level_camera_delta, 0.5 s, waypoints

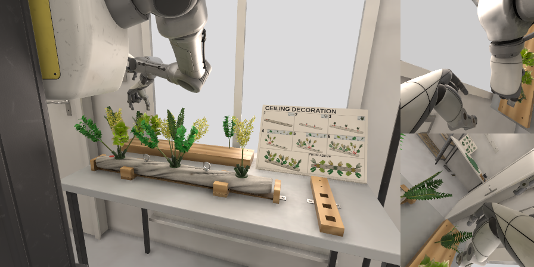R -302 198 1163, 9 96 25, -95 1 31, 46, tips 12 8 134, 16 94 136, 7 47 80, -11 44 71. L -369 53 1221, -22 95 23, -76 -2 -65, 34, tips 13 -16 134, 16 -85 135, 7 -47 81, -11 -43 71. Base. Camera 397, 0 27 96, 100 0 0

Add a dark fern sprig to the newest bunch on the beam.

R490568512501503500499t500500500i500500500m500500500r500500500 L501500500500500500501t500500500i500500500m500499500r500500499 B500500500
